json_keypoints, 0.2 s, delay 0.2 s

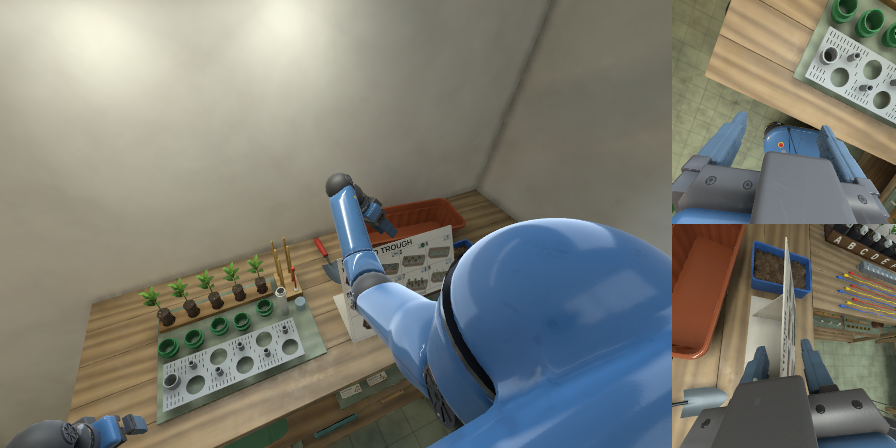R 502 -579 314, -42 -52 -74, -89 8 45, 44. L 466 219 232, 26 0 -97, 0 -100 0, 94. Base. Camera 95 -52 947, 57 -45 -68, -62 -78 0
{"right": {"points": [552.8, -516.7, 403.1, 530.4, -581.3, 299.4, 473.4, -576.1, 328.2]}, "left": {"points": [434.7, 218.6, 348.4, 465.6, 161.8, 232.4, 465.8, 275.8, 232.6]}, "base": [0.0, 0.0, 0.000]}

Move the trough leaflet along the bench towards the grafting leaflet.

{"right": {"points": [568.6, -529.8, 375.6, 528.3, -594.6, 277.6, 475.2, -577.5, 309.2]}, "left": {"points": [434.7, 218.9, 348.3, 465.7, 162.1, 232.3, 465.9, 276.1, 232.5]}, "base": [0.3, -0.2, 0.000]}
